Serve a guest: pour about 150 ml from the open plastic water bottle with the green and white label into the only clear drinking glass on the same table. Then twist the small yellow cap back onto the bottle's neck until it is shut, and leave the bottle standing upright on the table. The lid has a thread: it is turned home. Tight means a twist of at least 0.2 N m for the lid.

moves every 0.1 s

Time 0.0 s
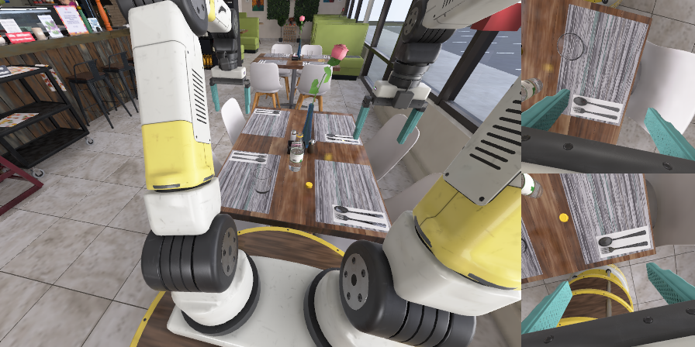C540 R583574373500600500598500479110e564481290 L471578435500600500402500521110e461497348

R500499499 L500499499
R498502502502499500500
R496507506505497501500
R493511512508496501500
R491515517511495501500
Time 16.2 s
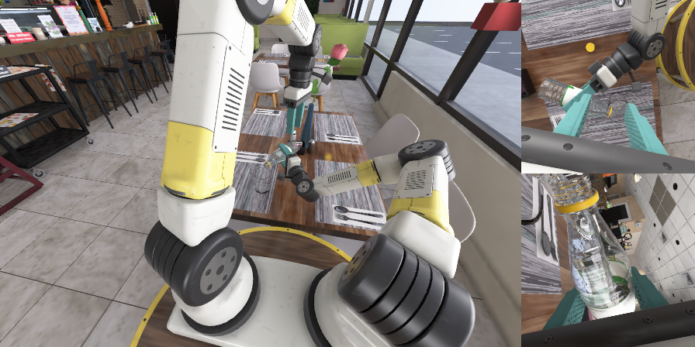C540 R523631443470498596498400497059e607579350 L528586410500600500442500419050e486492337

R499494499503500497500
R499495499502500498500
hold
hold
hold
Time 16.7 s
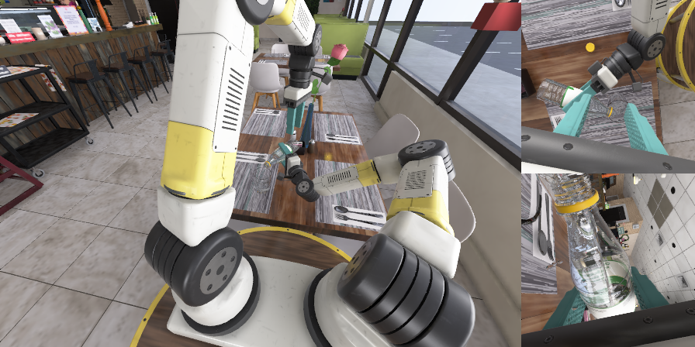C540 R522629443470497595495400495059e607579350 L528586410500600500442500419050e486492337

hold
hold
hold
hold
hold
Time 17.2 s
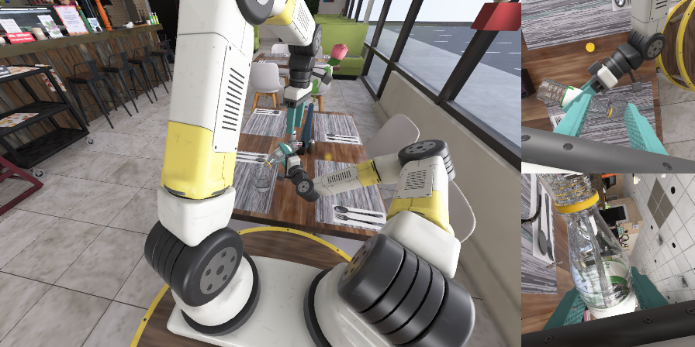C540 R522629443470497595496400495059e607579350 L528586410500600500442500419050e486492337

hold
hold
hold
hold
hold
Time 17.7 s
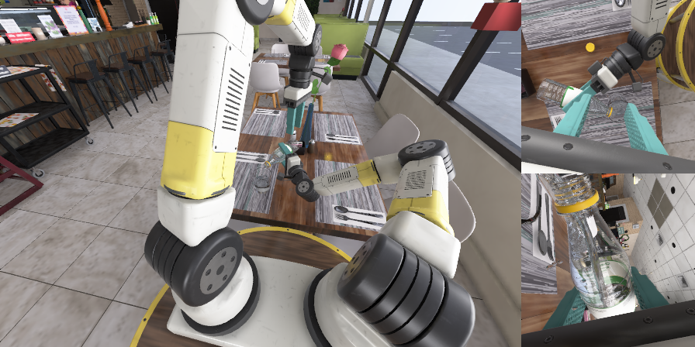C540 R522629443470497595496400495059e607579350 L528586410500600500442500419050e486492337

hold
R500500499
R500503499497500503500
R500507500494500506500
R500511500491500508500
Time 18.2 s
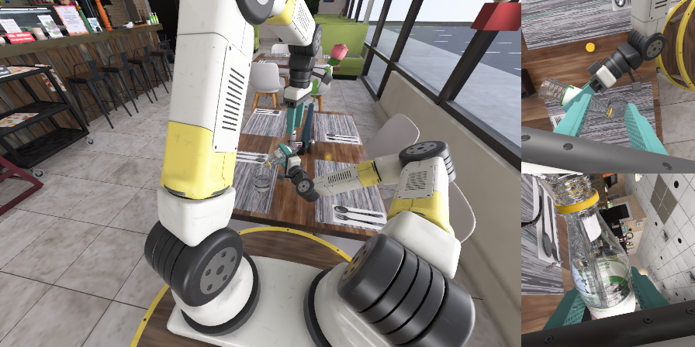C540 R522632443470501596502400501059e608579350 L528586410500600500442500419050e486492337

R500513499489500510500
R499513498488500512500e506507495
R498512498488500512500e506507495
R498510497490500509500
R498506497493500506500
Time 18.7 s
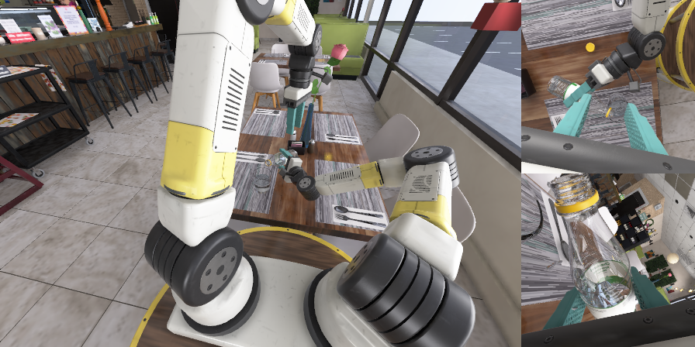C540 R522639443469514594522405522059e610581348 L528586410500600500442500419050e486492337

R498502498496500503500
R499500499499500501500
hold
hold
hold
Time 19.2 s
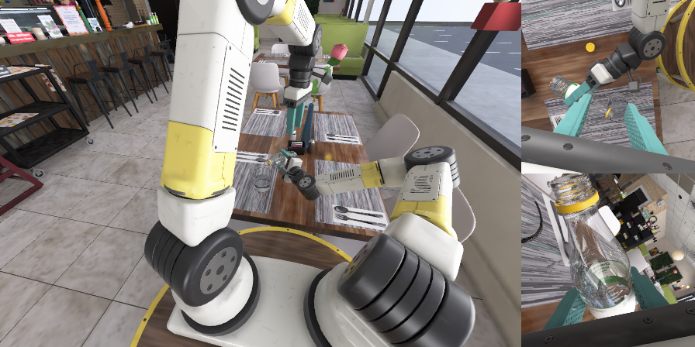C540 R522639443469516594524406524059e610581348 L528586410500600500442500419050e486492337

hold
hold
hold
hold
hold
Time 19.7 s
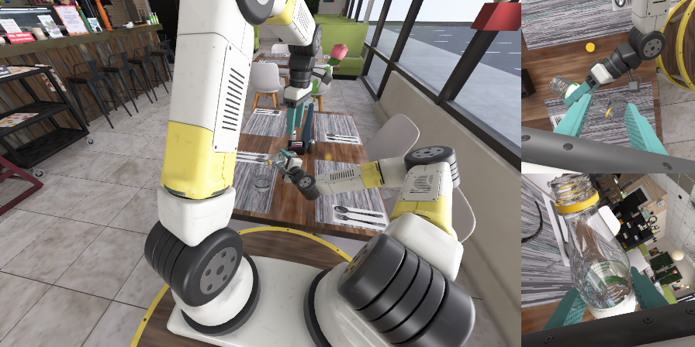C540 R522639443469516594524406524059e610581348 L528586410500600500442500419050e486492337

hold
hold
hold
hold
hold
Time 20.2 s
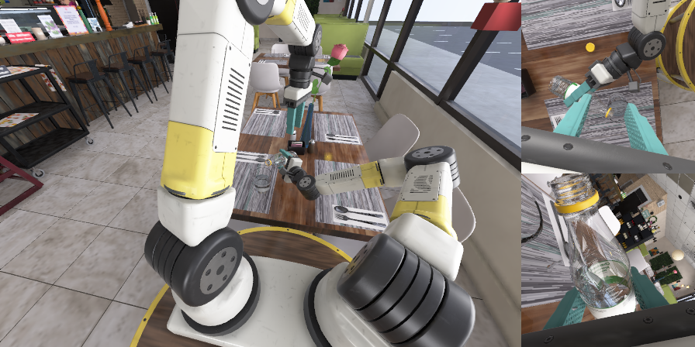C540 R522639443469516594524406524059e610581348 L528586410500600500442500419050e486492337

hold
hold
hold
hold
hold
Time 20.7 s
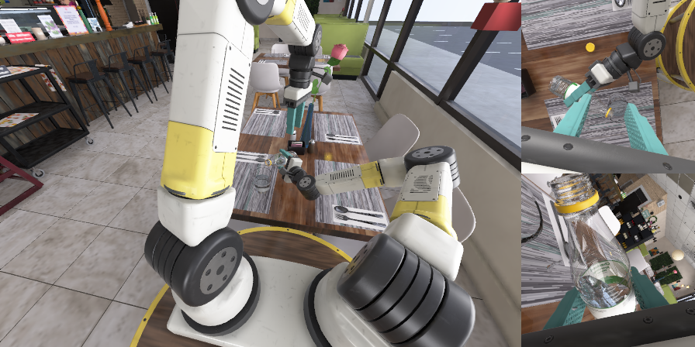C540 R522639443469516594524406524059e610581348 L528586410500600500442500419050e486492337

hold
hold
hold
hold
hold
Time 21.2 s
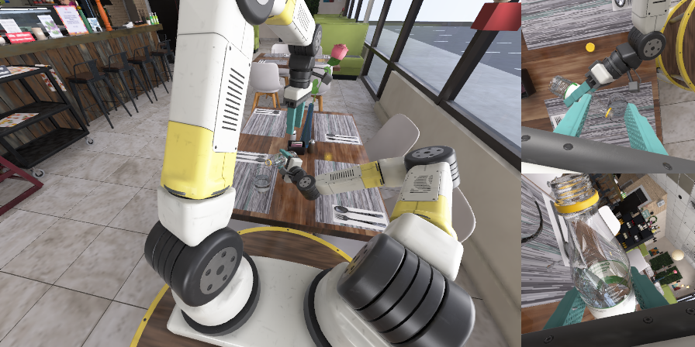C540 R522639443469516594524406524059e610581348 L528586410500600500442500419050e486492337

hold
hold
hold
hold
hold
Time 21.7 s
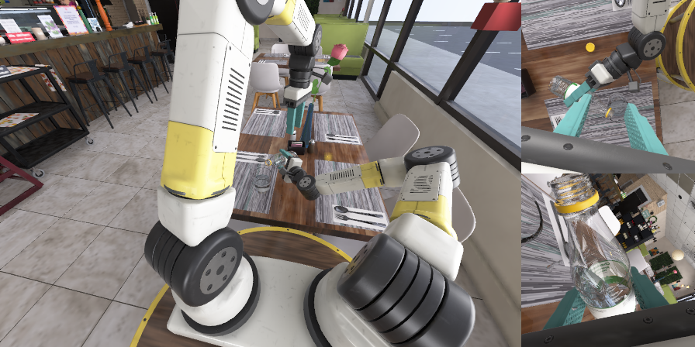C540 R522639443469516594524406524059e610581348 L528586410500600500442500419050e486492337

hold
hold
hold
hold
hold
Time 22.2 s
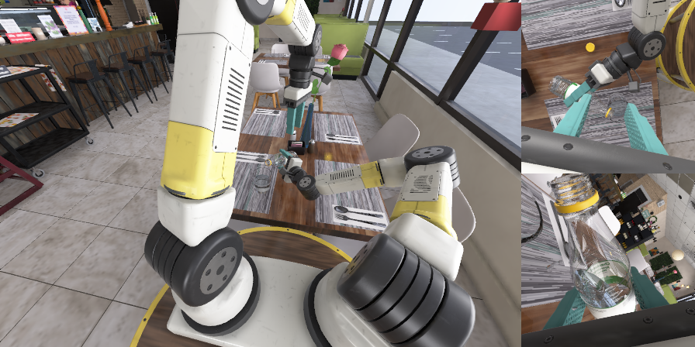C540 R522639443469516594524406524059e610581348 L528586410500600500442499419050e486492337

hold
hold
hold
hold
hold
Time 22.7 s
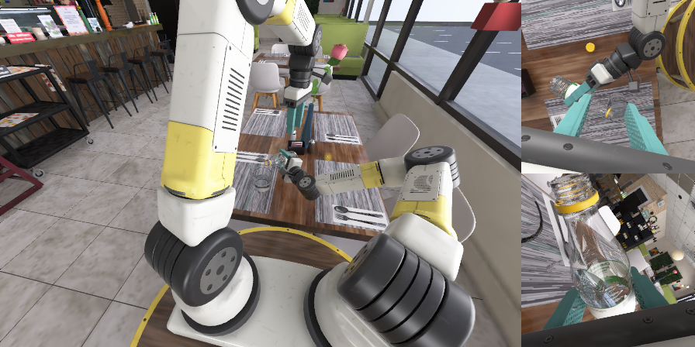C540 R522639443469516594524406524059e610581348 L528586410500600500442500419050e486492337

hold
hold
hold
hold
hold
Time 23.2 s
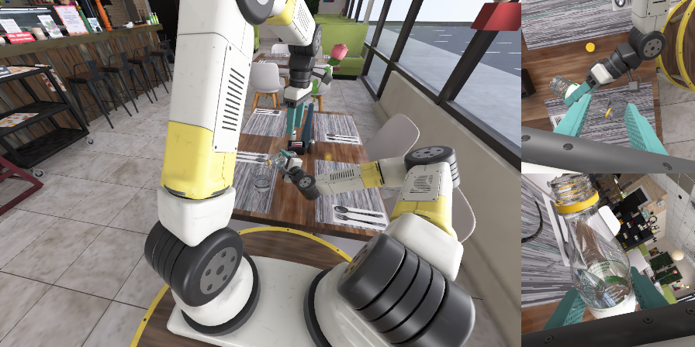C540 R522639443469516594524406524059e610581348 L528586410500600500442500419050e486492337

hold
hold
hold
hold
hold
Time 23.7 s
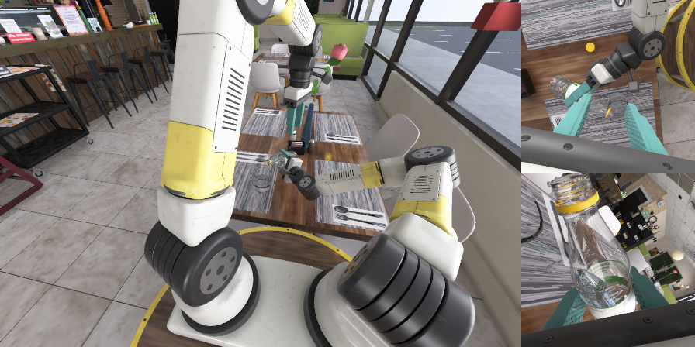C540 R522639443469516594524406524059e610581348 L528586410500600500442499419050e486492337

hold
hold
hold
hold
hold
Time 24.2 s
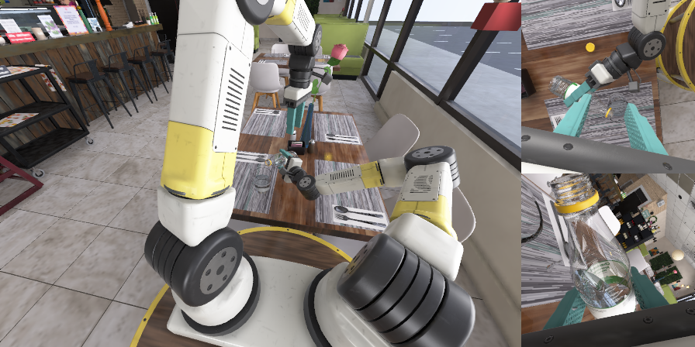C540 R522639443469516594524406524059e610581348 L528586410500600500442500419050e486492337

hold
hold
hold
hold
hold
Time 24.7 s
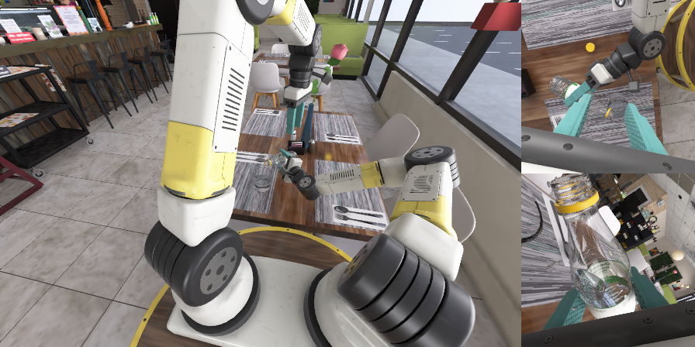C540 R522639443469516594524406524059e610581348 L528586410500600500442500419050e486492337

hold
hold
hold
hold
hold
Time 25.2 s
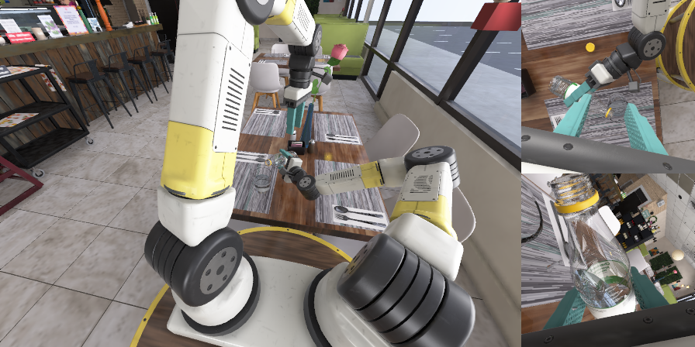C540 R522639443469516594524406524059e610581348 L528586410500600500442500419050e486492337

hold
hold
hold
hold
hold
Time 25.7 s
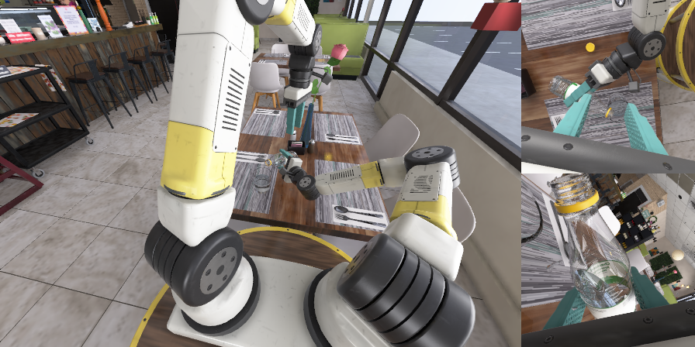C540 R522639443469516594524406524059e610581348 L528586410500600500442500419050e486492337

hold
hold
hold
hold
hold
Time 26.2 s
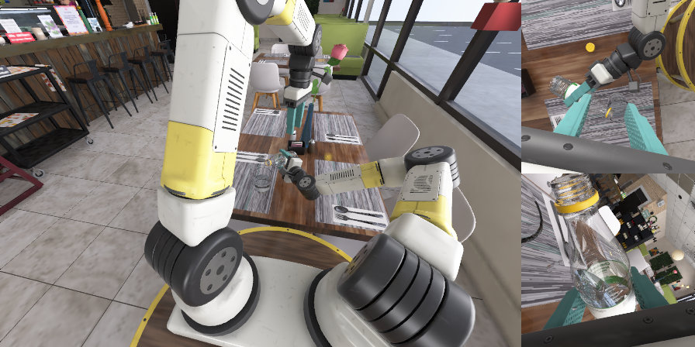C540 R522639443469516594524406524059e610581348 L528586410500600500442500419050e486492337

hold
hold
hold
hold
hold
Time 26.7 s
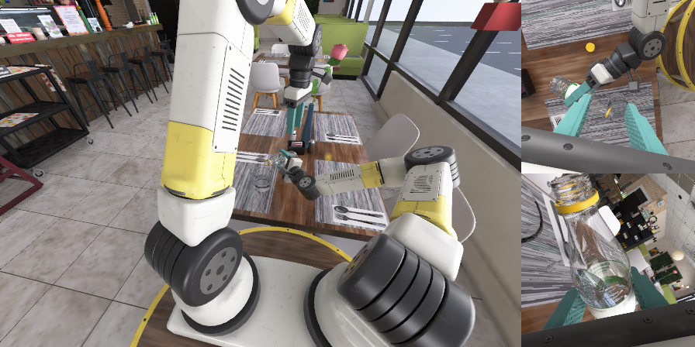C540 R522639443469516594524406524059e610581348 L528586410500600500442500419050e486492337

hold
hold
R501496493497499502500
R502493487494498504500
R504491481491497506500
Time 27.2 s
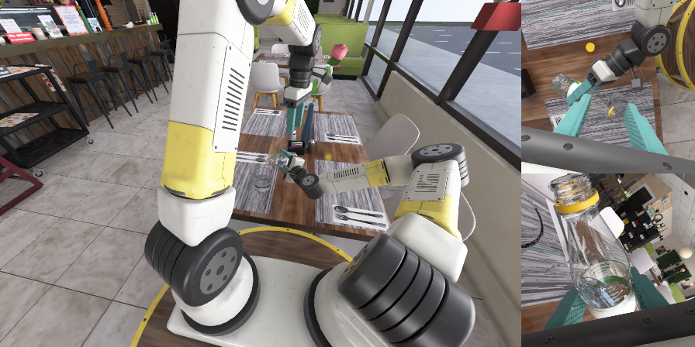C540 R523638439466520592528409530059e612578346 L528586410500600500442499419050e486492337

R505490477489496507500e518478482
R505488473487495508500e519476478
R505487471486495509500
R505486471486495510500
R505487471486495509500 L500501499
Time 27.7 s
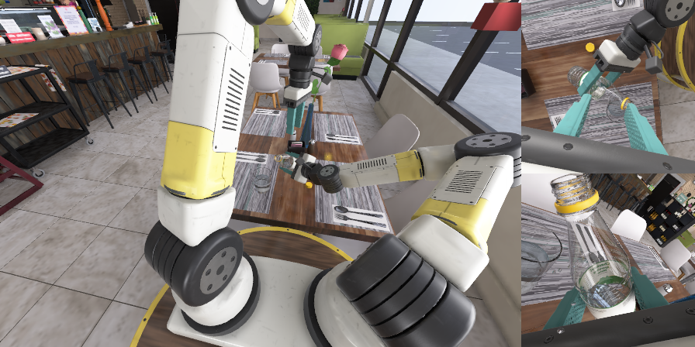C540 R526631424454536581539426555059e622564333 L528586410500600500442499419050e486492337

R505488471486495509500 L503508500
R505489471486495509500 L508517500
R506495471485495509500 L514526501
R505500471486495510500 L517534502
R505505470486495510500 L520539503
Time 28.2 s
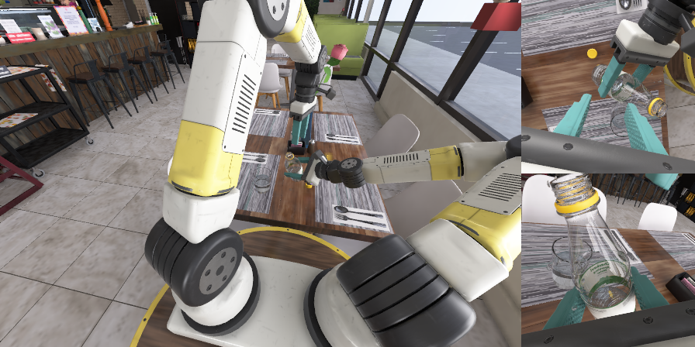C540 R529629408439546565544452576059e629553318 L536599412499600499442499419050e492496342

R505509470486495509500 L522542503
R506510470486495509500 L522543503
R505510470486495509500 L522543503
R505510470485496509500 L522543503501500499500
R505511471486496509500 L521544503
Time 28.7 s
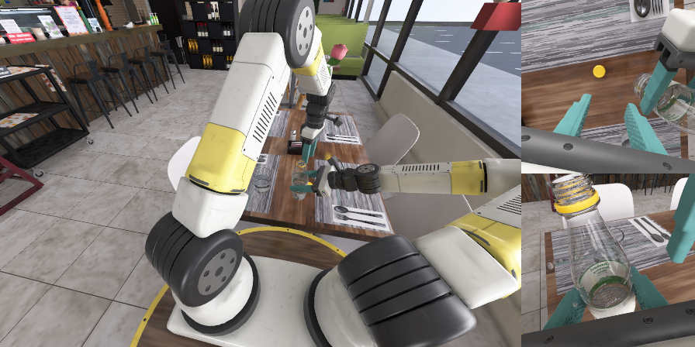C542 R531640388425549544542484589059e636562305 L547629410500600500443499418050e504512347

R505512473487495509500e506511490 L520545503
R504514476489496507500 L518544502
R502513486493498504500 L512539501
R500511494 L507532500
R498508498 L503523500
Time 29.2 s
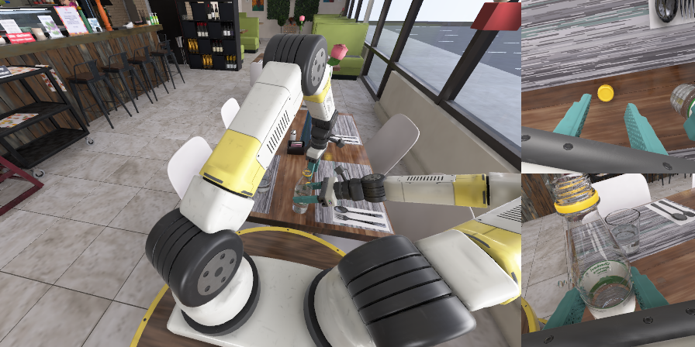C542 R532647380418547534538500592059e638568301 L555650411500600500443499418050e514526355

R499505499 L500515500
L499507499
L499502499
hold
hold
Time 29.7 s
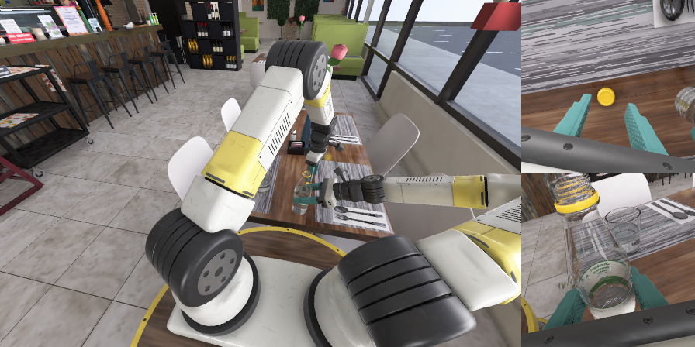C542 R532647380418547534538500592059e638569302 L555653411500600500443500418050e515529356

hold
hold
hold
hold
hold
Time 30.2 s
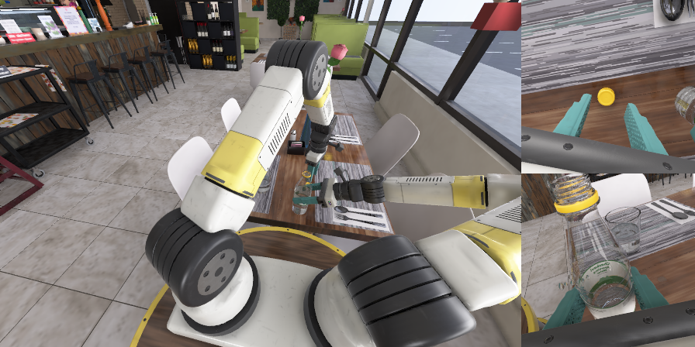C542 R532647380418547534538500592059e638569302 L555653411500600500443500418050e515529356

hold
hold
hold
hold
hold
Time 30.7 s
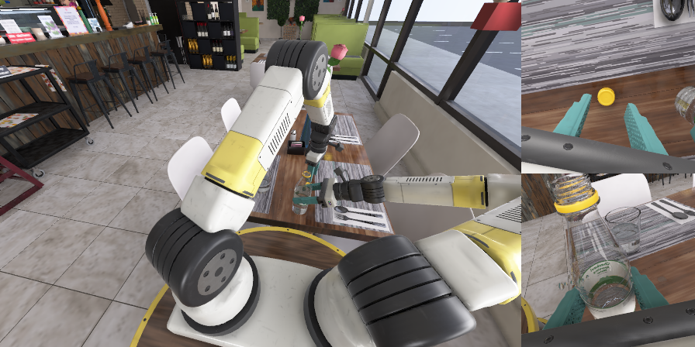C542 R532647380418547534538500592059e638569302 L555653411500600500443500418050e515529356

hold
L499505500
L498513501
L498521502
L498524502
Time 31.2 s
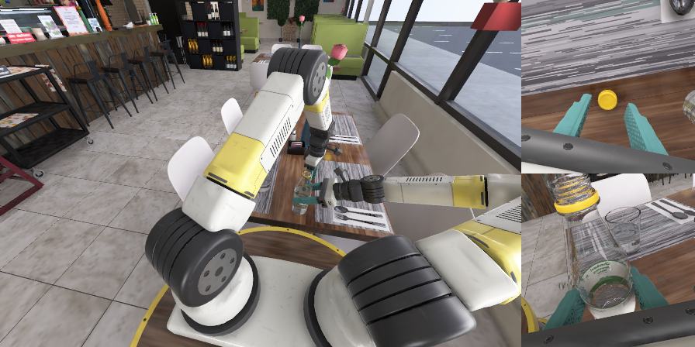C542 R532647380418547534538500592059e638569302 L555660412500600500443500418050e516532358

L499521501
L499516499
L499510499
L499505499
hold
